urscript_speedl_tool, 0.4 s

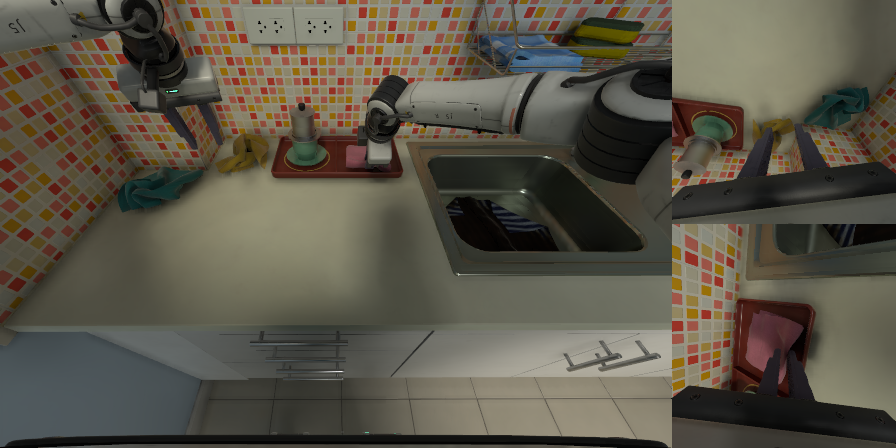R 93 389 573, 0 84 55, 0 55 -84, 13. L -279 268 475, -15 90 41, -94 0 -34, 40. Base. Head 0 49. Camera 427, 0 75 66, 100 0 0

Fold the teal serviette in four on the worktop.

speedl(in_tool([0.000, 0.001, -0.010, 0.00, 0.00, 0.00]), a=5) # right
rq_move(225) # right
speedl(in_tool([0.000, 0.000, 0.000, 0.00, 0.00, 0.00]), a=5) # left
rq_move(176) # left
set_base([0.000, 0.000, 0.000])
set_head([0.00, 0.00])
